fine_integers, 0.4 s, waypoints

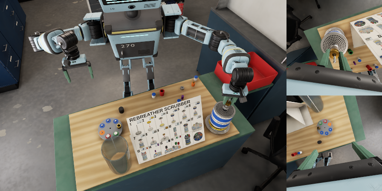R 455 -309 375, 25 3 -97, 14 -99 0, 110. L 622 469 251, 0 0 -100, -27 -96 0, 29. Base. Camera 1186 -2 1084, -63 2 -78, 9 100 -5
45501,-30929,37485,-30934,-2247,-4041,11000,62210,46892,25150,-31076,4316,22,2890,0,0,0

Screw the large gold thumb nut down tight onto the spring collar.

45495,-30926,37489,-30934,-2246,-4042,11000,62234,46900,24241,-31083,4316,26,2011,9,10,1
